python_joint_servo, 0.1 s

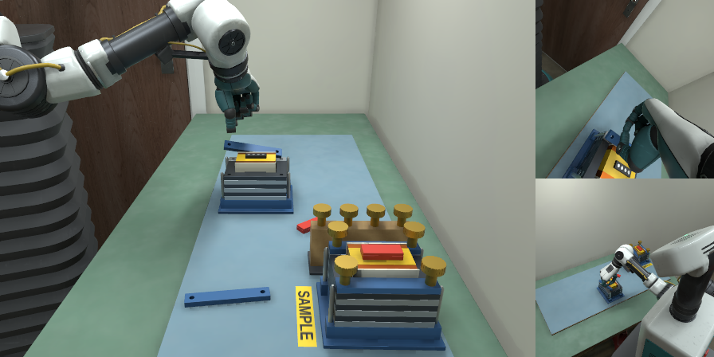R joints 19 25 96 56 -94 -62, 472 -287 135, 7 -6 -100, 33 94 -4, 0, tips 19 40 103, 19 53 105, 6 45 63, -10 43 56, -22 42 51. Torso joints 449. Base. Camera 286 -1059 398, 28 87 -41, 95 -32 -1
arm.servo_j([0.324, 0.439, 1.671, 0.982, -1.645, -1.089])
arm.gripper.move(0.000)
arm.move_thumb(0.019, 0.040, 0.103)
arm.move_index(0.019, 0.053, 0.105)
arm.move_middle(0.006, 0.045, 0.063)
arm.move_ring(-0.010, 0.043, 0.056)
arm.move_little(-0.022, 0.042, 0.051)
torso.move(0.449)
base.move(0.000, 0.000, 0.000)

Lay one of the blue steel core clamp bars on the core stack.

arm.servo_j([0.310, 0.426, 1.642, 0.965, -1.614, -1.113])
arm.move_thumb(0.019, 0.045, 0.102)
arm.move_index(0.020, 0.047, 0.103)
arm.move_middle(0.006, 0.045, 0.062)
arm.move_ring(-0.010, 0.044, 0.055)
arm.move_little(-0.022, 0.042, 0.050)
